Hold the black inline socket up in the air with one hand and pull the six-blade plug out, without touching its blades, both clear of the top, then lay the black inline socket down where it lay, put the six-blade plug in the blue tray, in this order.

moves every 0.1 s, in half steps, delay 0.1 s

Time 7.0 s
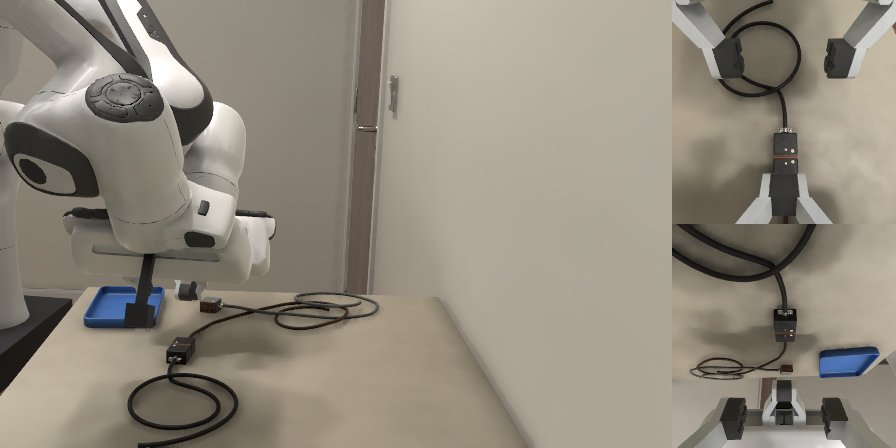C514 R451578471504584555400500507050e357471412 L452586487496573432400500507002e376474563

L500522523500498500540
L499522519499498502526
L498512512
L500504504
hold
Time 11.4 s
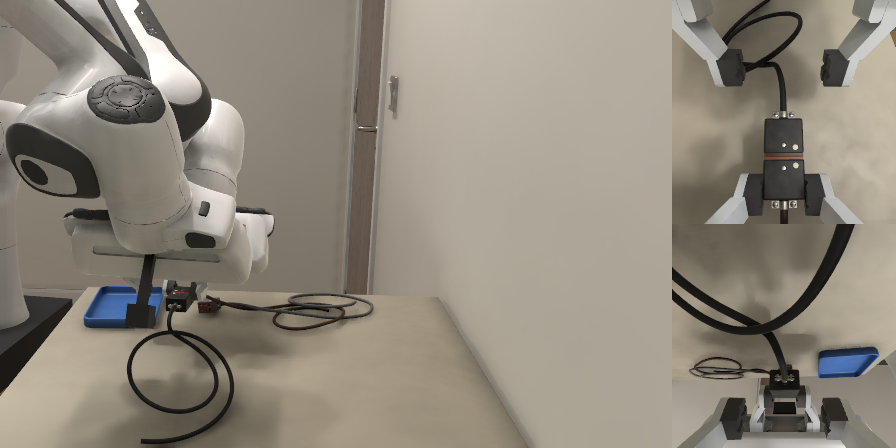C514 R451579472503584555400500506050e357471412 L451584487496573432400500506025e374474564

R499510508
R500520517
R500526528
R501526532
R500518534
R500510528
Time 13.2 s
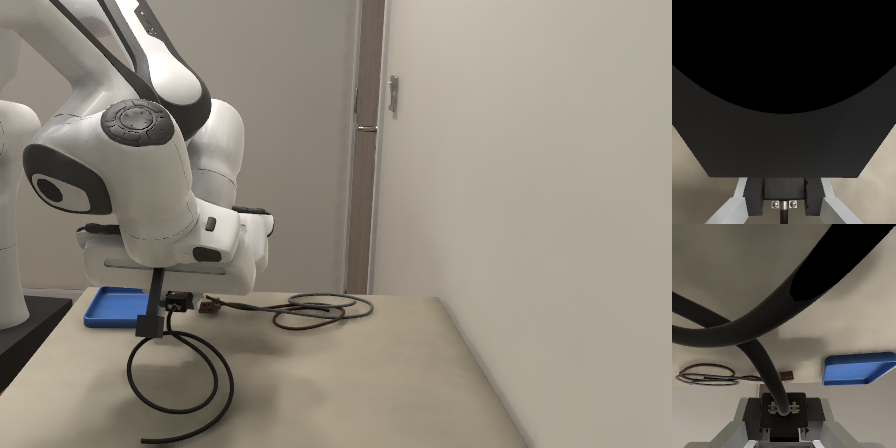C514 R451585481503584555400500507025e363474417 L451584487496573432400500506025e374474564

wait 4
R500500496
R500500489
R499500485
R499500480
R500500470
R499502461
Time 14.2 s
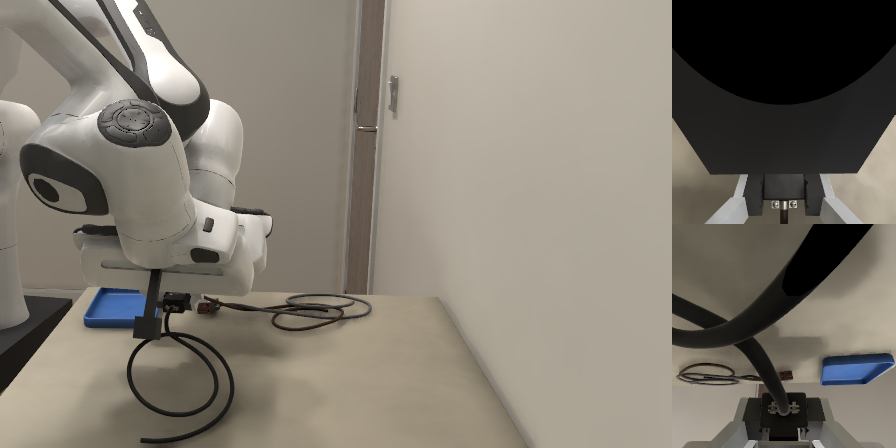C514 R450585479503583555400500506025e362474416 L451584485495573431400500507025e374474563

R501502458
R502500460
R500498483
hold
R500502500
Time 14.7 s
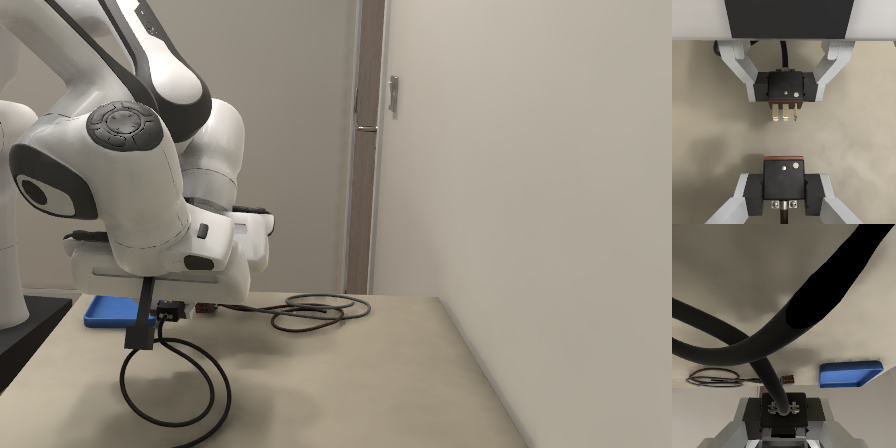C514 R450585472503584555400500506025e361473414 L451584487496573432400500506025e374474564

hold
L500502500
L500508500
L500520500
L501536498
L503548499500502500500
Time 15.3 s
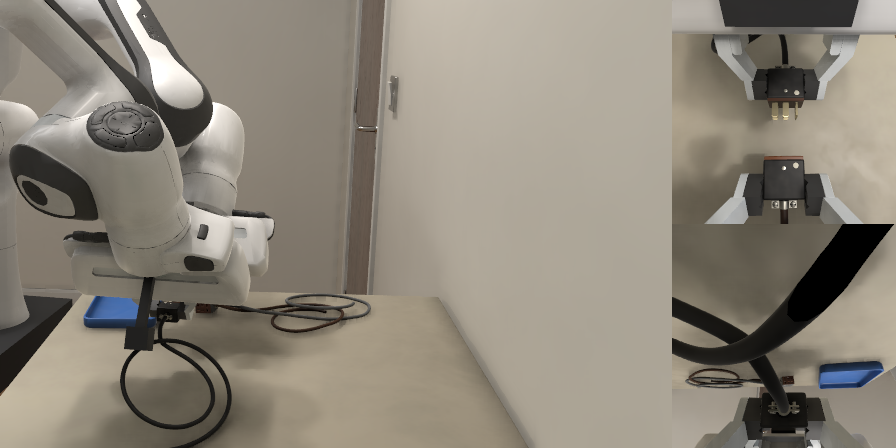C514 R450585472503584555400500506025e361473414 L452587487496573432400500506025e377475563

L503552499
L502548501
L500538500
L500528500
L500516500
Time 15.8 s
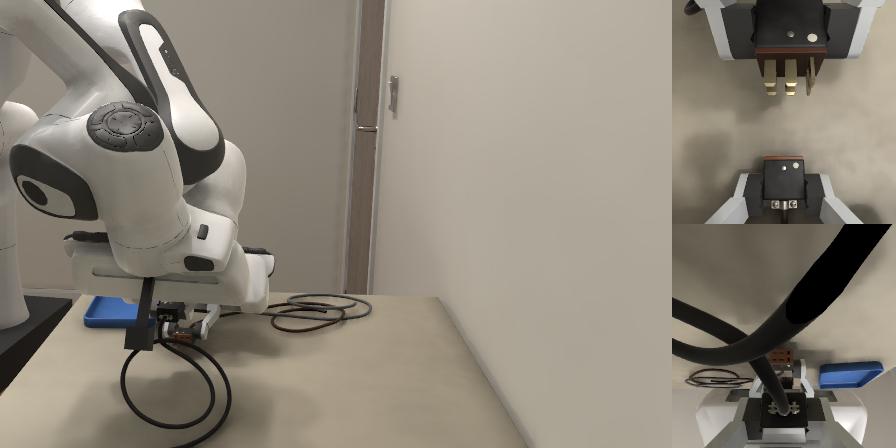C514 R450585472503584555400500506025e361473414 L452599487495573432400500507025e385480560

L500510500
hold
hold
L500500500
hold
L500500500500500500517
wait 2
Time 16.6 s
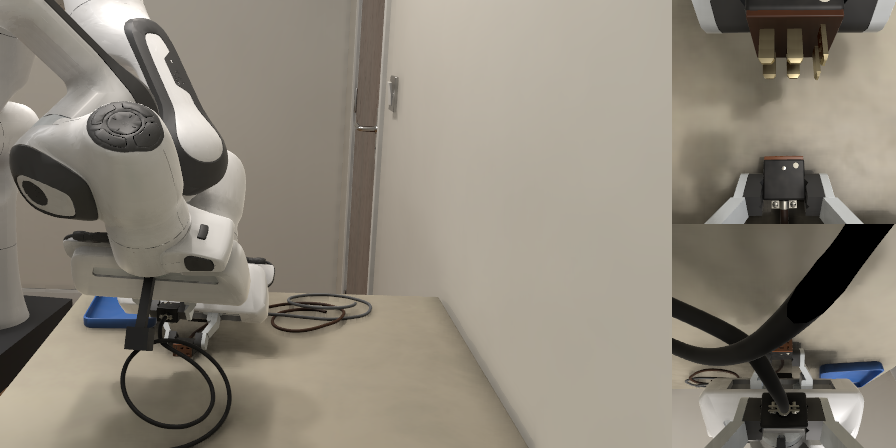C514 R450585472503584555400500506025e361473414 L452601487495573432400500507025e386481560

hold
hold
hold
L500490504
L501478509
R489500507498500499500 L502456518
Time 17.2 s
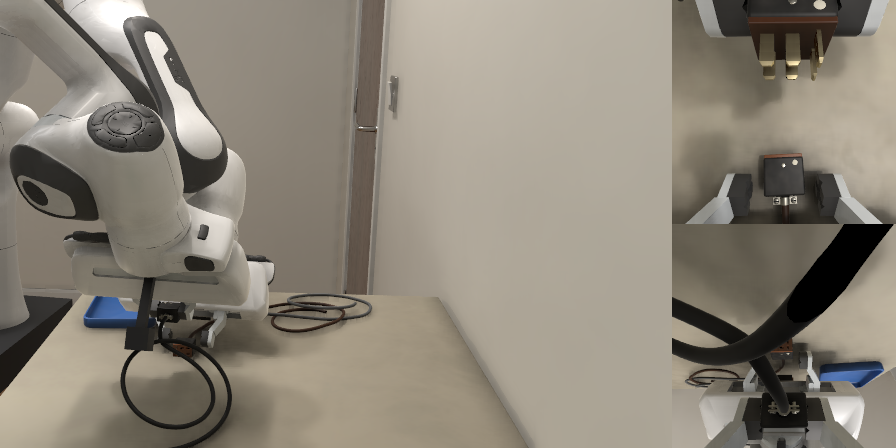C514 R450585472503584555400500506025e361473414 L452599488496573432400500507042e384479561

R477500515 L500440528
R455500530496502500500 L500428547
R440500542493504502500 L499432561
R428500556491504501500 L496438573
R428502567489504500500 L496446580
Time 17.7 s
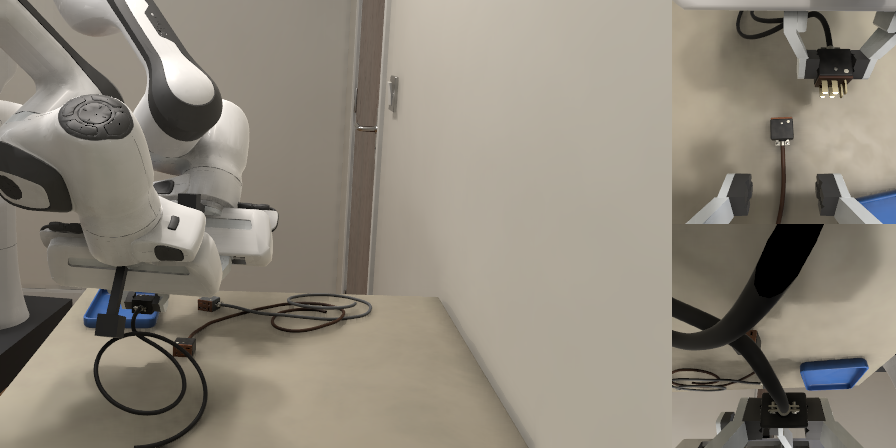C514 R437585481504586551400500509025e355471415 L452581501496573432400500506042e369471568

R435502578489504500500 L495448581
R446502587491504501500 L497448582
R463504593491504501500 L495448581
R478504599491502501500 L495450583
R486504600493502502500 L495448583
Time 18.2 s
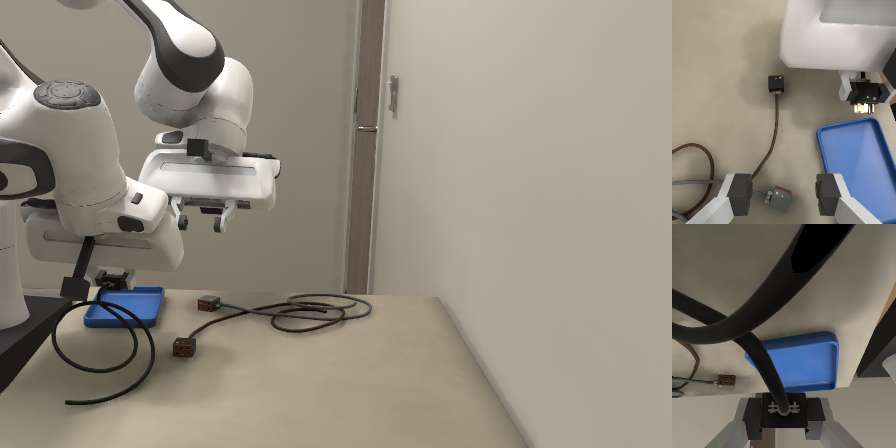C514 R424586506505591541401499513025e355473423 L450567524496573432400500506042e353467576

R492512595494504500500 L495448581
R497536576496504499500 L496454573
R500558551498502499500 L498460563
R502560524 L498472544
R502546505 L500482530
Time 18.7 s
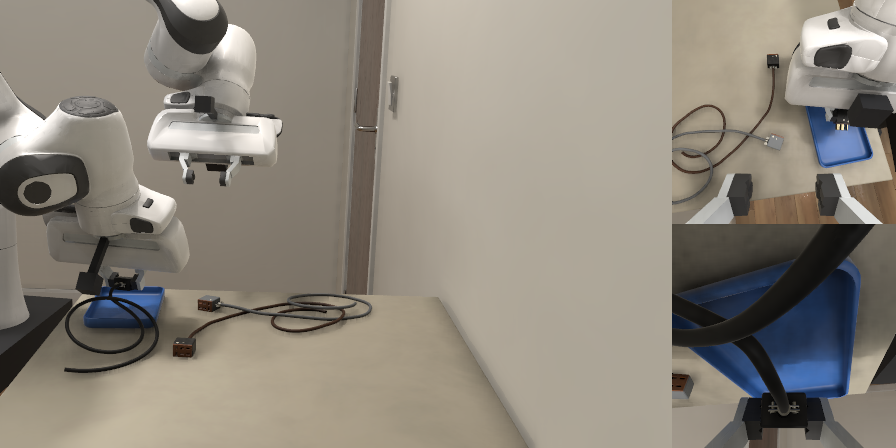C514 R423597524506593537401500516025e363481436 L449555542496573432400500506042e343466579

R503528497 L500492513
R501518498
R500508500
R501504498
L500500500
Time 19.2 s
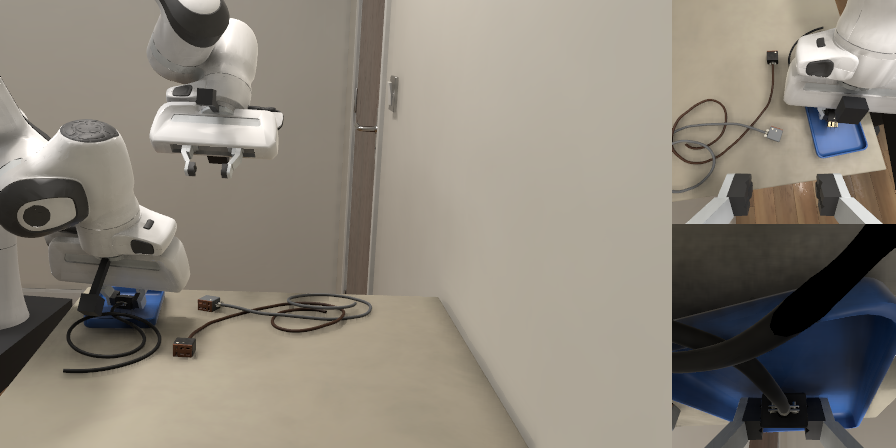C514 R423601523506593537401500516025e365483438 L449554544495573432400500507042e343466579

hold
R500502500500500500516
hold
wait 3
R500498500
hold
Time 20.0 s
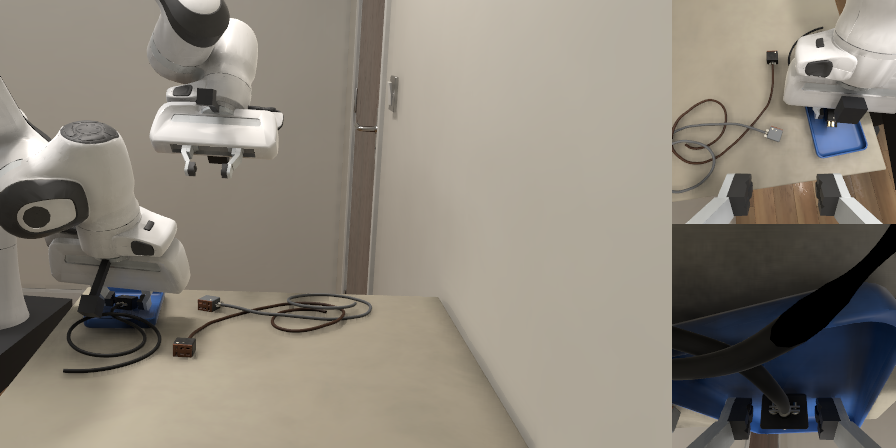C514 R423601523506593537401500516041e366483438 L449554544495573432400500507042e343466579

hold
hold
R500486500
R500470500
R499442497
R498420493
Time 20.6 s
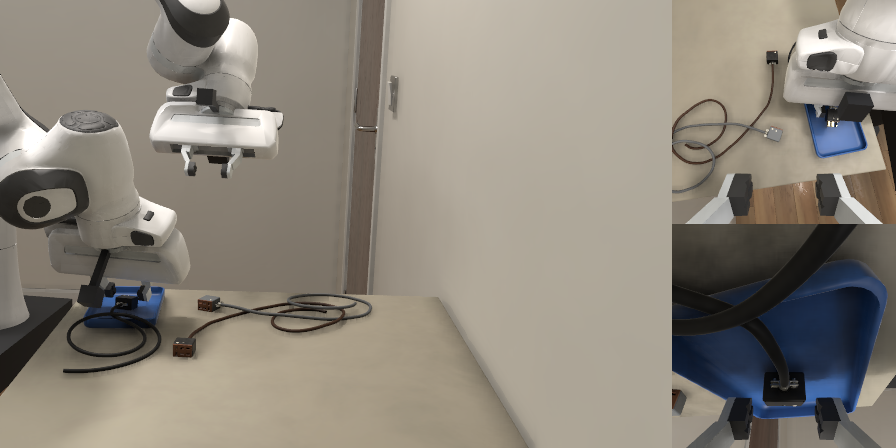C514 R423595523506593537401500516041e362480435 L449554544495573432400500507042e343466579

R500408489
R498414489
R500436489497500501500
R500460494
R501484498
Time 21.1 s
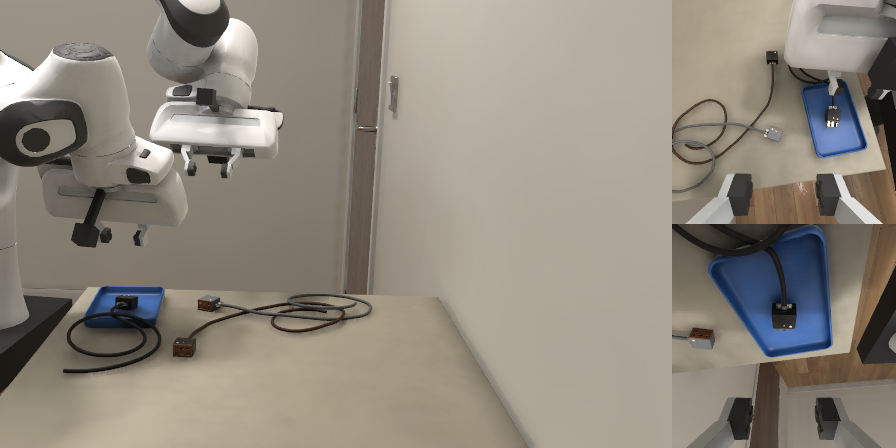C514 R423575521506593537401500516041e353473425 L449554544495573432400500507042e343466579

hold
hold
hold
R500500500
hold
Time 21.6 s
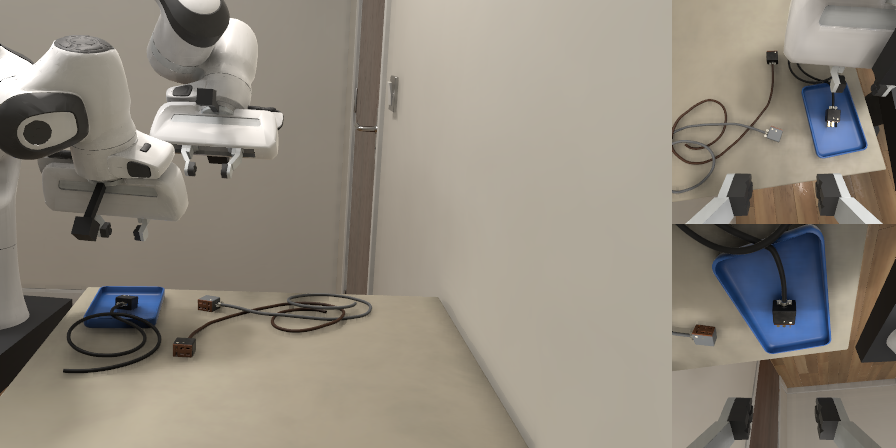C514 R423574521506593537401500516041e353473425 L449554544495573432400500507042e343466579

hold
hold
hold
hold
hold
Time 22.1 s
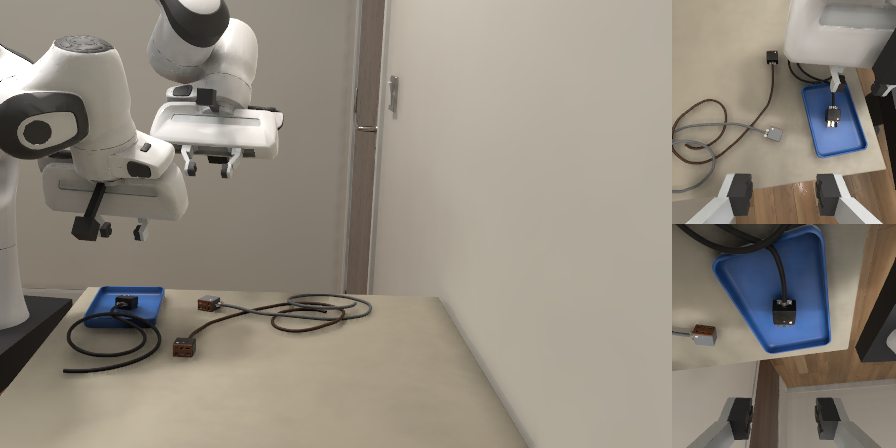C514 R423574521506593537401500516041e353473425 L449554544495573432400500507042e343466579

done
